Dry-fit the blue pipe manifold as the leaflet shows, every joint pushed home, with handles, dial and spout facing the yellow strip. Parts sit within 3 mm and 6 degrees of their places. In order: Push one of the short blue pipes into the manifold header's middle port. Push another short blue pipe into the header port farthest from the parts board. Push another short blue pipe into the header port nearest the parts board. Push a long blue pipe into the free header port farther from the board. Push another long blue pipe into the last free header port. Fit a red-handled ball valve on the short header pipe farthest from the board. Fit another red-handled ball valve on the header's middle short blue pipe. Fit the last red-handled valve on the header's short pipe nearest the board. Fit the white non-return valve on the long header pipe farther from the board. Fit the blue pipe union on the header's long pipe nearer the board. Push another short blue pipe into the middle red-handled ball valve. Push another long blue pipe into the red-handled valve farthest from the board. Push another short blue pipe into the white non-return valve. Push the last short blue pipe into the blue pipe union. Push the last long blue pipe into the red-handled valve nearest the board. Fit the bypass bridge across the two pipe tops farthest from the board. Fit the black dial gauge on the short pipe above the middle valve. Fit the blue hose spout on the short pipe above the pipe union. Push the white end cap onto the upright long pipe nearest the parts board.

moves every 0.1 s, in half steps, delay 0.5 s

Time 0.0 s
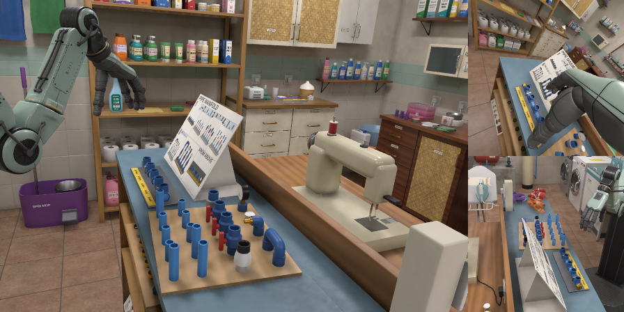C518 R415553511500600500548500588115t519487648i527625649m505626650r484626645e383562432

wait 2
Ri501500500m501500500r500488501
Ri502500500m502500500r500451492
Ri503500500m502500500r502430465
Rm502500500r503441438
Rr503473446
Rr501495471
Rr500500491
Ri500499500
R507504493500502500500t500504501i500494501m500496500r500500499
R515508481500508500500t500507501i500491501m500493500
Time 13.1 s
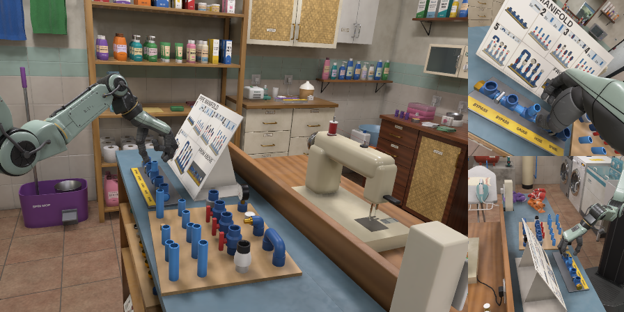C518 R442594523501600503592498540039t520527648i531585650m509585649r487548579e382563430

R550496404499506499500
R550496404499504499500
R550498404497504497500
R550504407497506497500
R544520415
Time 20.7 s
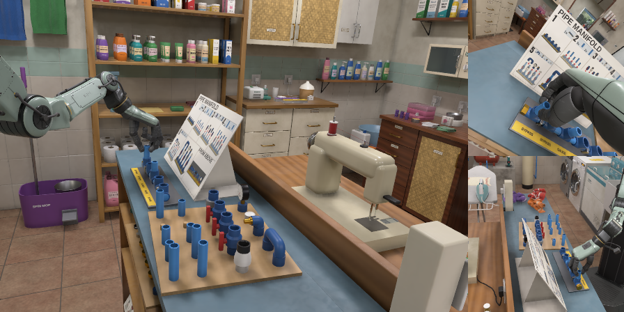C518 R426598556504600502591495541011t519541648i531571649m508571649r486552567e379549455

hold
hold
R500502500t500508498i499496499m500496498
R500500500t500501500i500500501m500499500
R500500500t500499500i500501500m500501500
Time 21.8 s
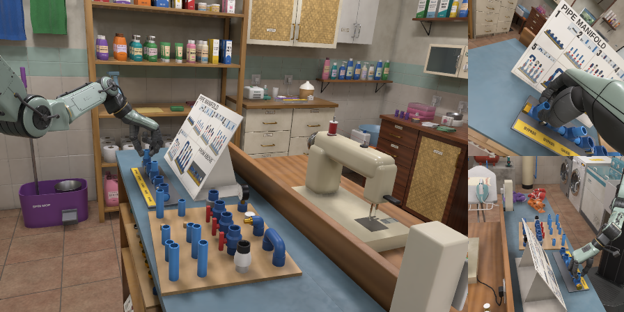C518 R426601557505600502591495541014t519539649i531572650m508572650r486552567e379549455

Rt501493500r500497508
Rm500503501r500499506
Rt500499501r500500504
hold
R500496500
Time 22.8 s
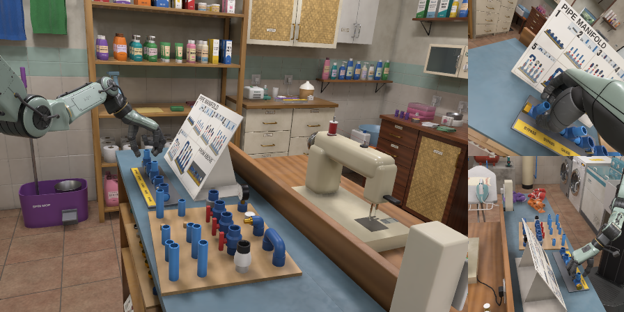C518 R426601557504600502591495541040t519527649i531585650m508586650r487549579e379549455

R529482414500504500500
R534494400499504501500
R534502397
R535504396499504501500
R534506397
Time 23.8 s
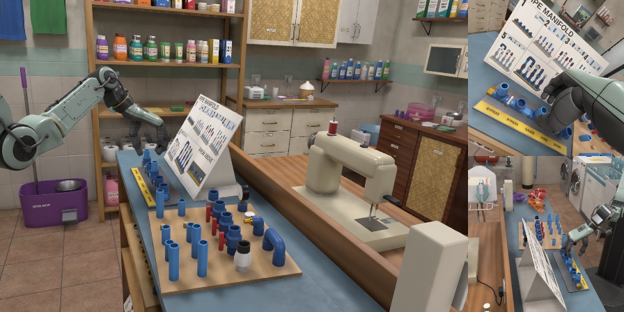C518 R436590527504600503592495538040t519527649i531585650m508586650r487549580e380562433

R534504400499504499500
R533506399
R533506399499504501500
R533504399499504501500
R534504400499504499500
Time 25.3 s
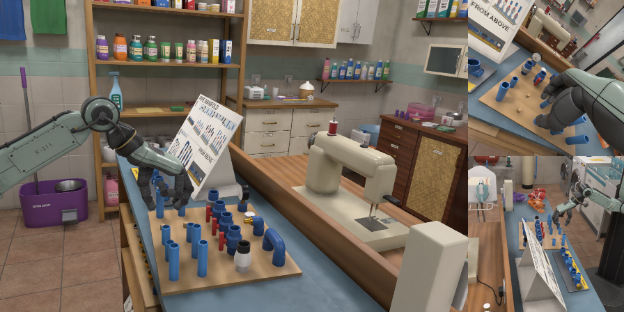C518 R464596443504600502595495530040t519527649i531585650m508586650r487549580e363572391

hold
hold
hold
R501514501t500505500i500498501m500496500
R501526501501500499500t500506500i500496501m500494500
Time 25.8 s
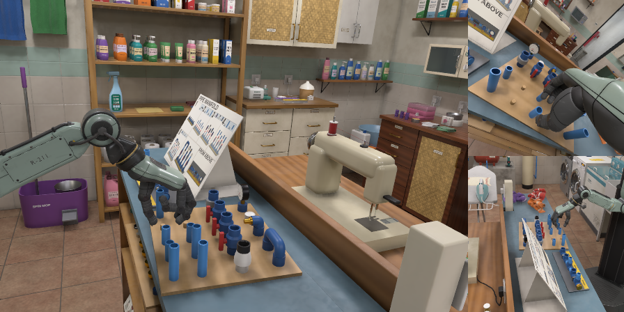C518 R465601438504600501595496530040t519527649i531585650m508586650r487549580e361571390

R499532501t500506500i500495500m500494500
R500530500t500505500i499493500m500494500
R500522500t500505500i500493500m500494500
R500514500t500505500i500494500m500494500
Rt500505500i500493500m500494500
Rt500505500i500493500m500494500
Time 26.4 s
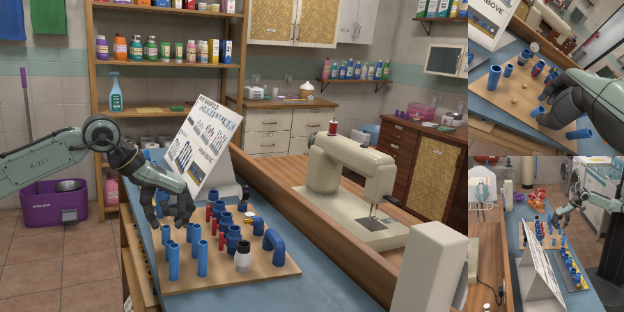C518 R465605439505600502595495529030t519532649i531582650m508580650r487549580e360571390

Rt500500499i500493500m500494500
Rt500505499i499497499m500498499
Rt501513496i499496498m500496497r500500497
Rt502521494i498494497m499494496r500500496
Rt502521493i498491496m499492496
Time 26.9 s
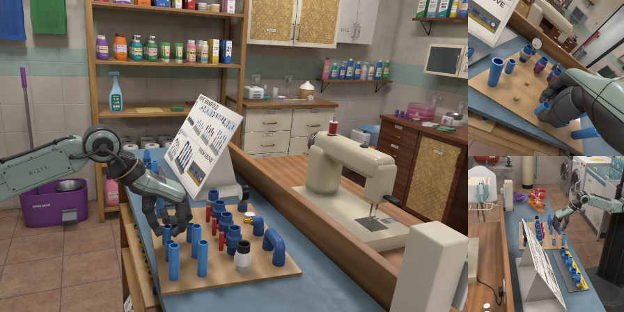C518 R465609439505600502595495529014t520538649i531572651m508572651r487549580e359571389

Ri498490496m499491496r500500497
R500496500r500500497
R500484500r500500497
R500468500r500501497
R500456503r500501497
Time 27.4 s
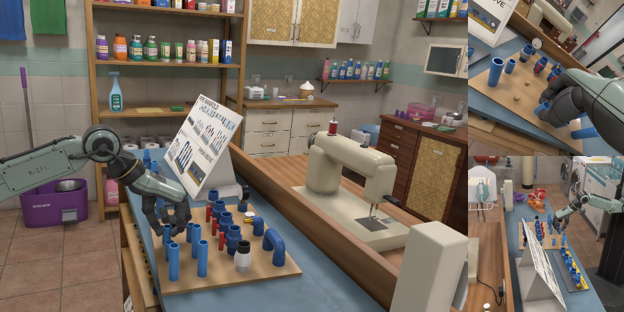C518 R465609439505600502595495529011t520540649i531571650m508570650r487549576e359571389

R499450507
R495436526500498500500r500501497
R490426546
R485438568499496501500
R483458588499494501500r500501498
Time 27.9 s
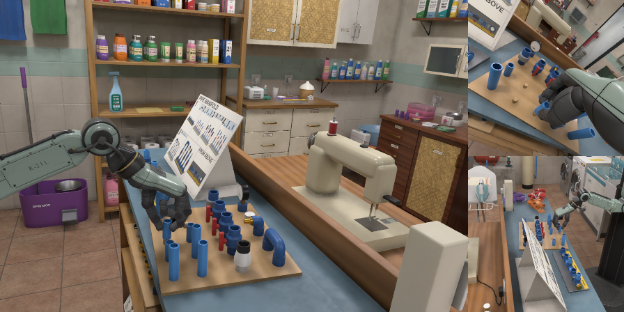C518 R465604439505600502595495529010t520541648i531570650m507570650r487549572e359571389

R481474598501494501500
R480484600501494501500
R480486600500494500500
R480488600500494500500
R479492601501494501500
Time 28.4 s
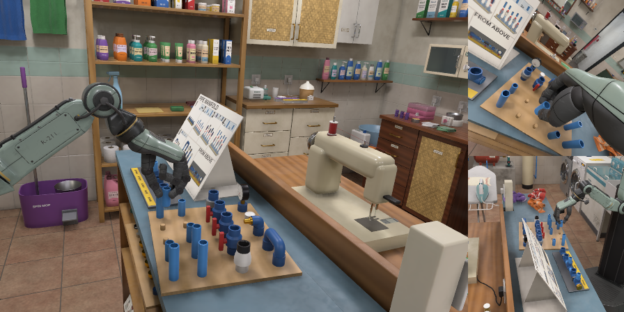C518 R462587454505600501595495532010t520541648i531570650m507570650r486551568e370571395

R479498598501494501500
R481512590501494501500
R485530574503494500500
R491540544
R496540518
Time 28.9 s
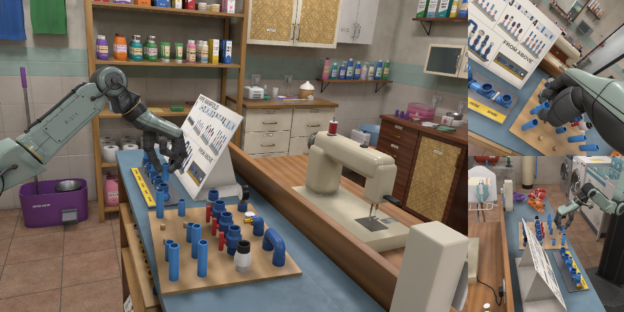C518 R456583482504600501593495537010t520541648i531570650m507570650r486551567e379569408

R499526504
R500510500
R499502499500500500500
hold
R500498500
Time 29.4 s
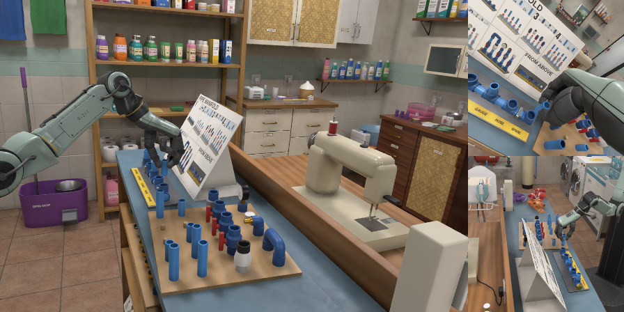C518 R453591499504600502591495540010t520541648i531570650m507570650r486551567e380568415

hold
hold
hold
R499510499503500500500
R497518497504500498500
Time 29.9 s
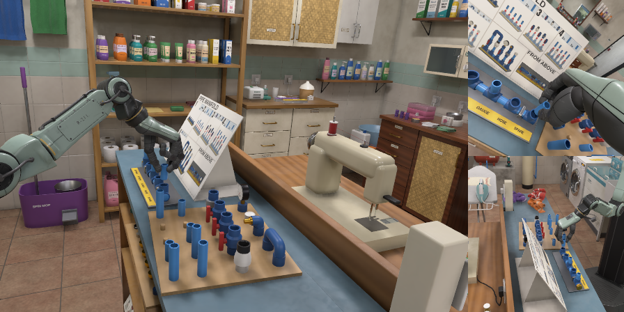C518 R452592499504600502591495541010t520541648i531570650m507570650r486551567e380568414

R498518496
R497516497
R500516500
R500518500
R500518500
R500518500
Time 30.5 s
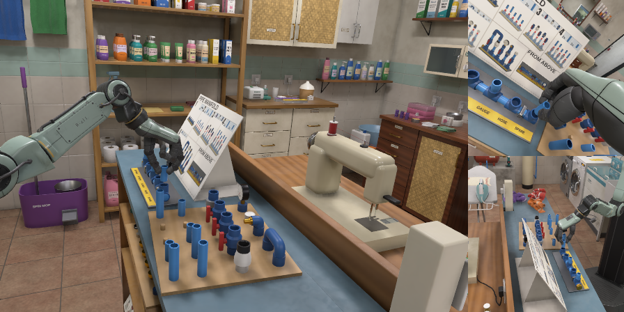C518 R452594498505600504591494540010t520541648i531570650m507570650r486551567e379568413

R500516500
R500514500
R500508500
hold
hold
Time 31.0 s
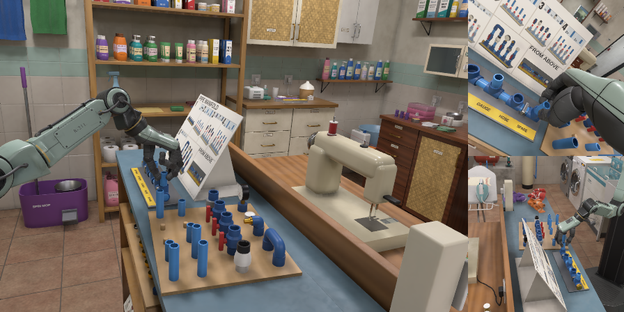C518 R452599498505600504591494540010t520541648i531570650m507570650r486551567e378569411

R500500500t501514496i498492498m500494498
R500498500t500505499i499497499m500498499
R500498500t500499500i500500499m500500499
Ri500501500m500501500
Ri500501500m500501500
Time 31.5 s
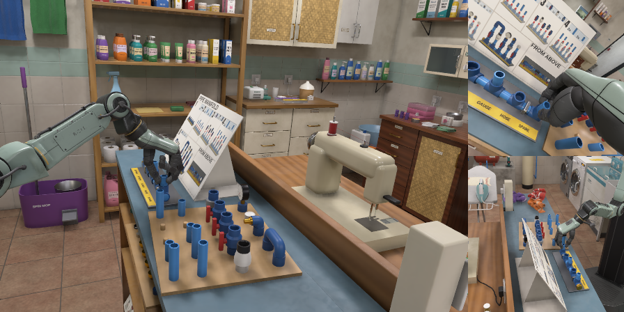C518 R452601498505600504591494540010t520541648i531570650m507570649r486551567e378569411

Rt500500499i500501500m500501500
Rt500498500i500503500m500503500
Rt500493500i500508500m500508500r500499504
Rt500490500i500511500m500512500r500498506
Rt500490500i500510500m500511500r500499507
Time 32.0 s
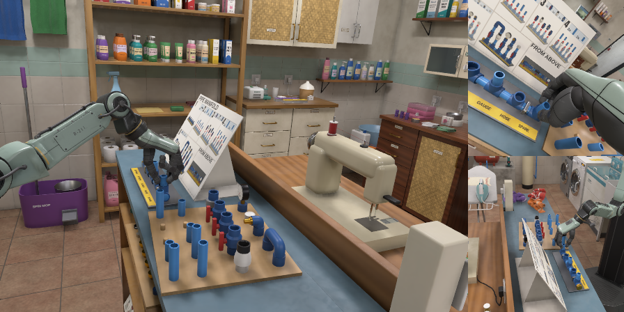C518 R452601498505600504591494540014t519538649i531572650m507571650r486551567e378569411

Rt500495500m501506500r500499507
Ri500502500r500499506
hold
Rr500499502
R500488500r500500501
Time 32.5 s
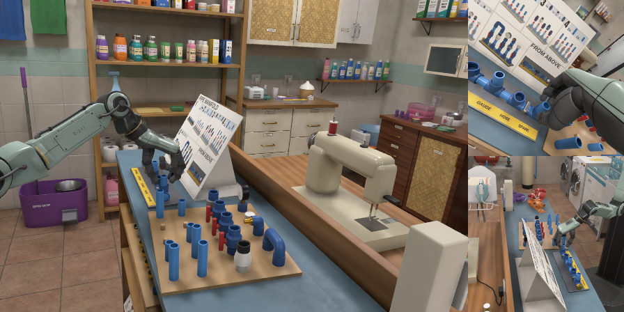C518 R452601498505600504591494540035t519529648i531583650m508583650r487550573e378569411

R499474499r500500501
R500464494
R501458487
R505462466499504501500
R508470442499508501500
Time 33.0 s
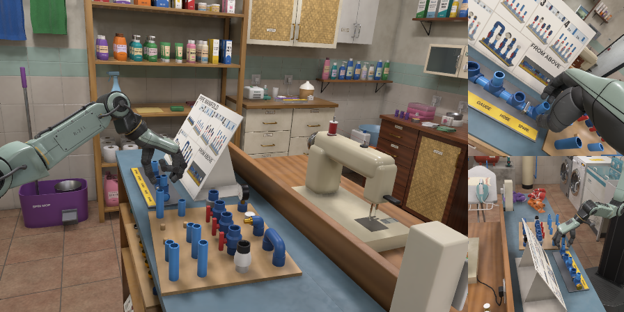C518 R452600498505600504591494540039t519527648i531585650m508585650r487548579e378569411

R508482436499508501500
R504494446497506500500
R506500448497506500500
R508506436497508500500
R507512440497508500500
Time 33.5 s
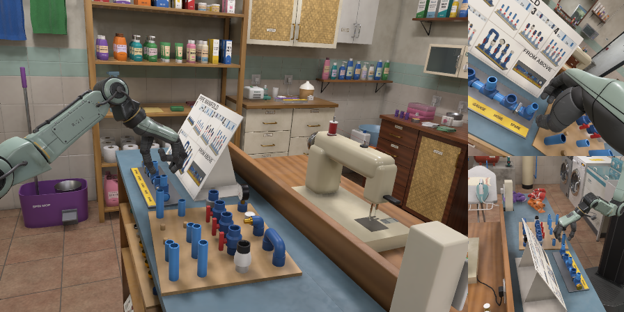C518 R453590491505600504592494538039t519527648i531585650m508585650r487549580e378569409

R504518455499506501500
R504516476
hold
R499502501
R499500501
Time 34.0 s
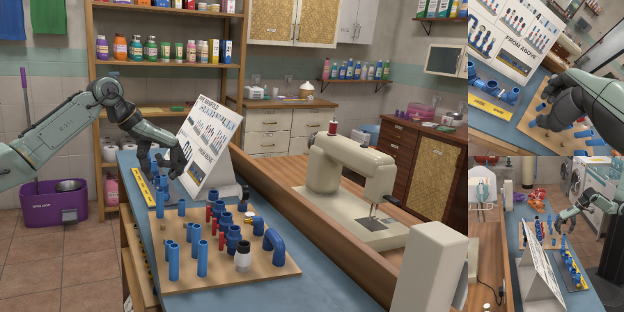C518 R455590476504600502595495532039t519527648i531585650m508585650r487549580e374571403

hold
hold
hold
R500514500499502499500i500499500
R499526501t500504500i500495500m500496500
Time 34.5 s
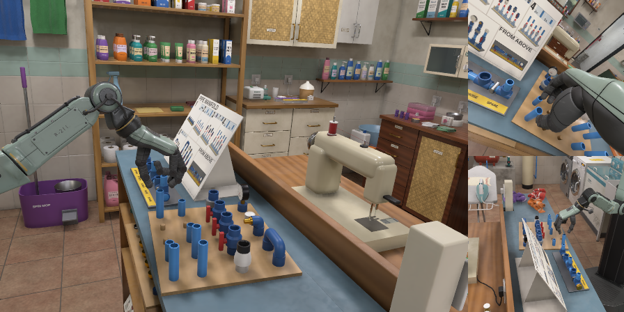C518 R455592471504600501595496530039t519527648i531585650m508585650r487549580e372571399

R497532500i500495500
R500530500t500504500i500494500m500495500
R501522499t500504500i500494500m500495500
R500510500i500494500m500495500
R500504500t500504500i500494500m500495500
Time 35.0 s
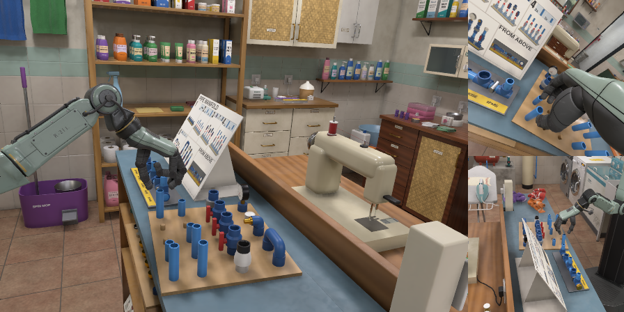C518 R455594471504600501595496530039t519527648i531585650m508585650r487549580e371571399

Rt500504500i500494500m500495500
Rt500504500i500494500m500495500
Rt500504500i500494500m500495500
Rt500499500m500495500
Rt500499500i499499499m500495500
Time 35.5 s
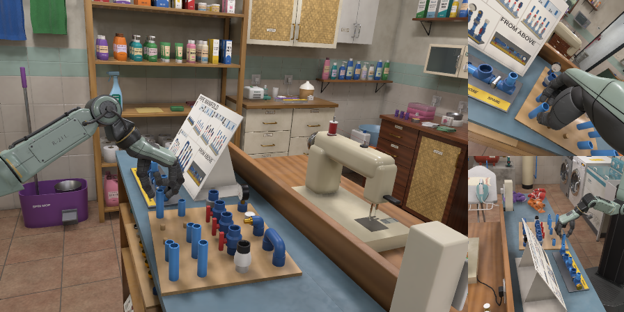C518 R455600471504600501595495530024t519533649i531575650m508577650r487549580e370571397

Rt501506498i499496498m500499499
Rt502515496i499494498m499498498r500500497
R500498500t502517496i499493498m499497498r500500496
R500484500t501514497m499495498
R499470501i498491497r500500497
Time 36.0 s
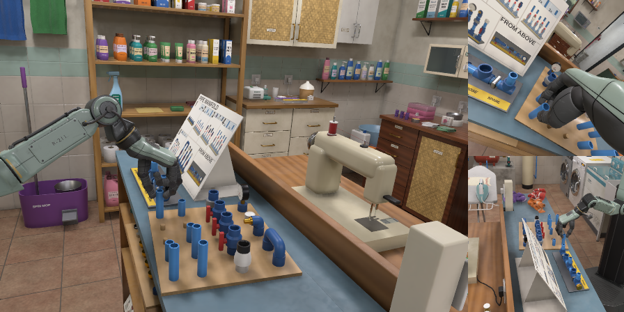C518 R455600471505600501595495530015t519535649i531568650m508569650r487549580e370571397

R492464512m500494497r500500497
R484466526t502513496r500500497
R469472548500498500500t502514496r500501497
R456478563500496500500r500501497
R461484559t502515495r500501497
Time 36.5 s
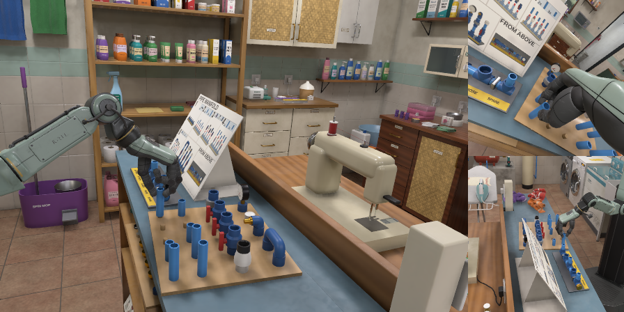C518 R455597471505600501595495530011t519539648i531568650m507570650r487549575e370571398

R469490548501498501500t503517494i497490496m500493497r500501497
R467490552501496501500t503518494
R461488562r500501498
R455486576500496500500r500501499
R454486586500494500500
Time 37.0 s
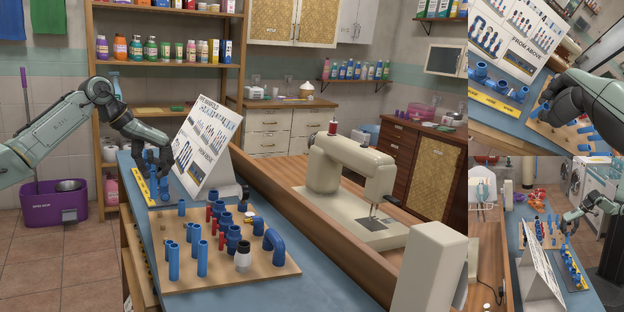C518 R446590484505600501595495531011t519539648i531568650m508570649r487550570e373570404

R457484592501494501500
R464482593501494501500
R477484591
R487486587500496500500
R498488569501496501500
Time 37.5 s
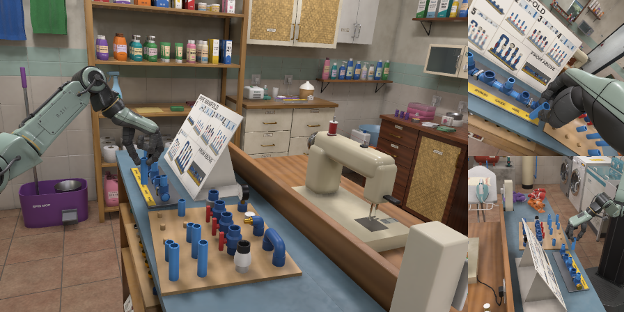C518 R435586503505600501594495535011t519539648i531568650m508570649r487551568e375568416

R506492552501496501500
R513494556
R517496566
R516504559501498499500
R511514544501496499500
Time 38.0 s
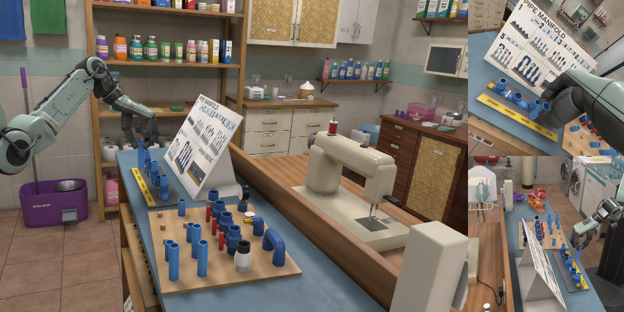C518 R429582527504600501592496538011t519539648i531568650m508570649r487551568e378561435

R505510521
hold
hold
hold
R500502500
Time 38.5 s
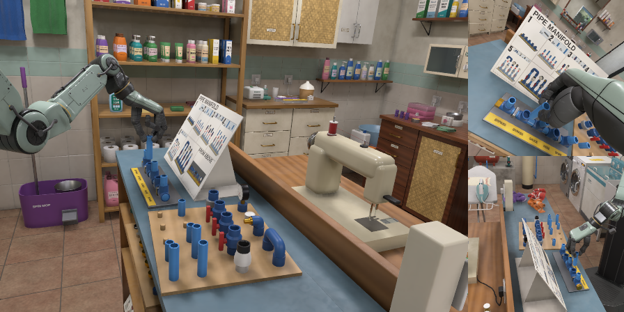C518 R433583542504600501591496541011t519539648i531568650m508570649r487551568e381554447

hold
hold
hold
R499506499503500503500
R496516499506500506500
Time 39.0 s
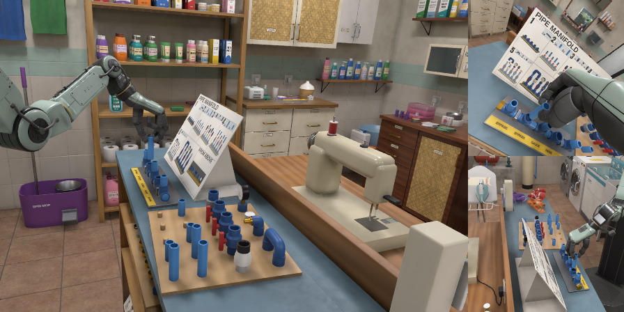C518 R433584542505600502591495541011t519539648i531568650m508570649r487551568e381554447

R499518499
R500514500
R500516500
R500516500
R500518500
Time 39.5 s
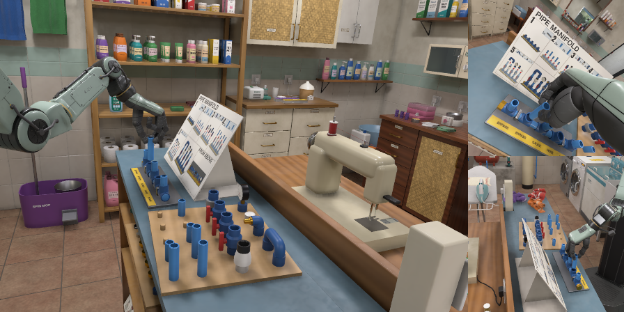C518 R433585542503600503591496541011t519539648i531568650m508570649r487551568e381555446

R499518499
R499518499
R500514500
R500508500
R500506500501500501500
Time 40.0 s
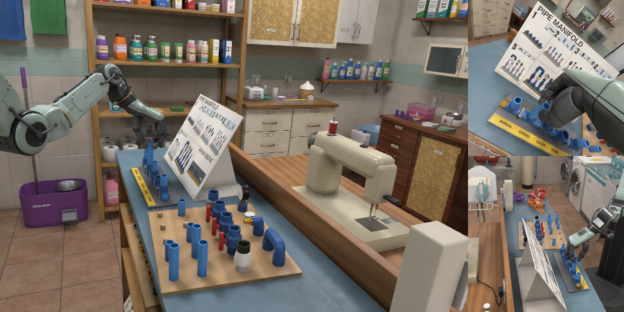C518 R433589543502600504591496541011t519539648i531568650m508570649r487551568e381556444

hold
hold
R500504500t502509498i499495499m500496499
R500500500t500501500i500500501m500499500
R500500500t500499500i500501500m500501500
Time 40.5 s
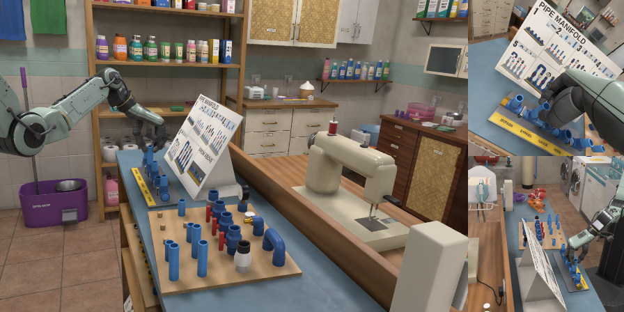C518 R433592542502600505591496541011t519539648i531568650m508570649r487551568e381556444

hold
Rt500500499i500501499m500501500
Rt500499500m500502500
Rt500495500i500505500m500506500r500500501
Rt501491500i500513499m500511500r500498506
Rt501489500i499515499m500512500r500499506
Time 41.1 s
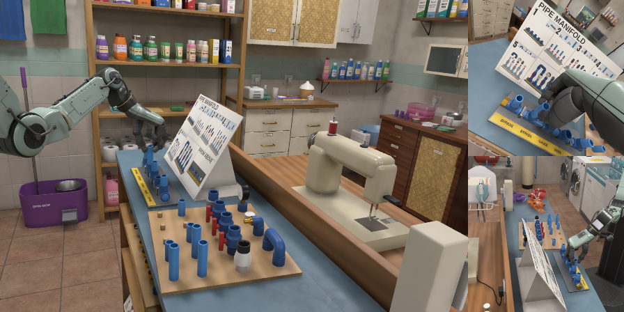C518 R433592542502600505591496541014t519537649i531569651m508571649r487551568e381556443

Rt501493500i500510500r500499507
Rt500498500r500499506
Rr500499505
Rr500499503
R500496500
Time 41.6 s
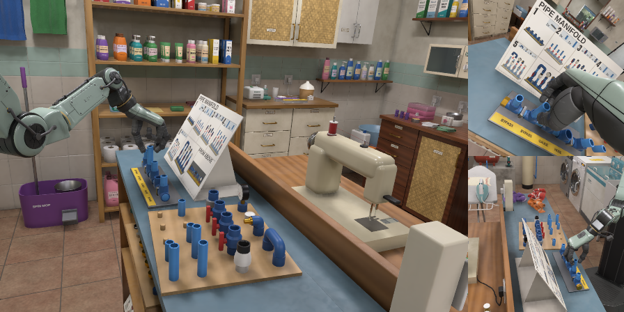C518 R433592542502600505591496541030t519530648i531578650m508580649r487550571e381556443

R500484500
R501470496
R508466480
R517474461499502499500
R529486434
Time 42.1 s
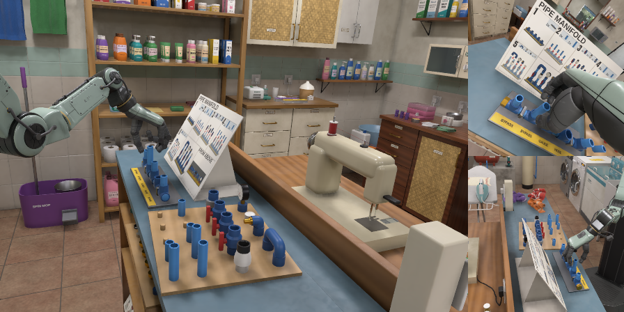C518 R433592542502600505591496541040t519526648i531585650m508585649r487548579e381556443

R539494413499502501500
R544500404499504501500
R544504404
R541506404499502499500
R541504404499504499500
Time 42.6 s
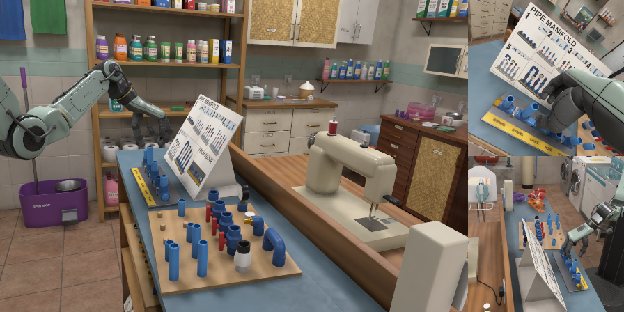C518 R435585536503600505592496540040t519526648i531585650m508585649r487548579e381557442

R543504405
R543504405497504500500
R544506404
R543506403499502499500
R541504404499504499500
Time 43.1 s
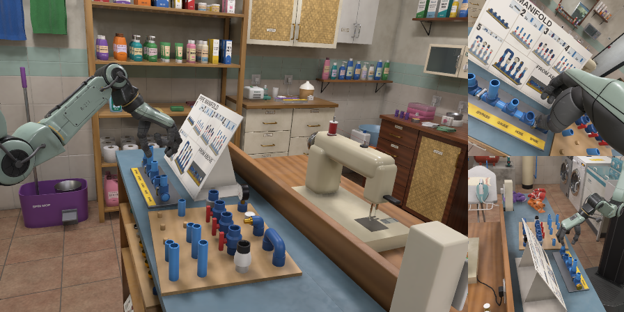C518 R447585510502600505593496538040t519526648i531585650m508585649r487548579e382565424

R541504404
R543504405497504500500
R543504405
R543504405499504499500
R541506404
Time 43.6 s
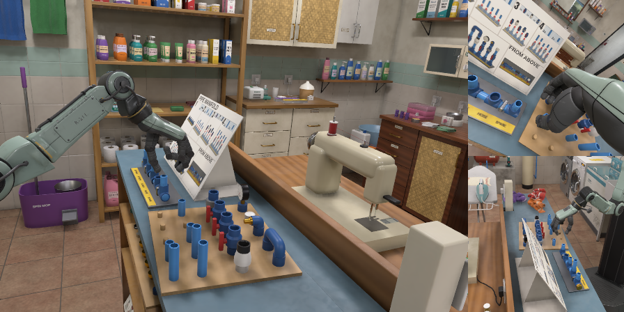C518 R459587483503600504594496535040t519526648i531585650m508585649r487548579e380569409

R541504404499502499500
R543504405497504497500
R543508405
R540512411497504500500
R531516433
